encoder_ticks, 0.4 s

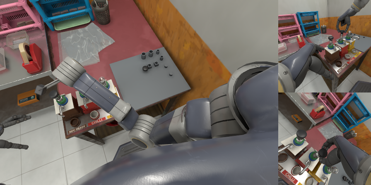R joints -59 35 20 83 -25 -81 19, 476 126 229, 0 0 -100, 96 27 0, 31, tips 15 22 124, 24 68 125, 6 68 125, -10 43 56, -22 42 51. L joints 97 23 -45 81 79 -102 -50, 349 374 191, 4 -61 -79, -92 28 -26, 96, tips 15 12 123, 21 -106 124, 4 -106 125, -13 -107 122, -28 -104 102. Torso joints 698. Base. Head -22 64. Camera 90 -20 763, 41 -16 -90, -37 -93 0
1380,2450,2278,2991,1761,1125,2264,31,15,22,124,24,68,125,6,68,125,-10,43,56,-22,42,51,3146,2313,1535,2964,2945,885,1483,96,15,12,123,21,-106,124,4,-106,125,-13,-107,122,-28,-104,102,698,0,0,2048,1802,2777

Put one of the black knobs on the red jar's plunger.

1379,2442,2278,2984,1762,1139,2271,15,16,37,121,22,61,123,6,61,123,-10,43,55,-22,42,51,3146,2313,1535,2964,2945,885,1482,96,15,12,123,21,-106,124,4,-106,125,-13,-107,122,-28,-104,102,698,0,0,2048,1802,2777
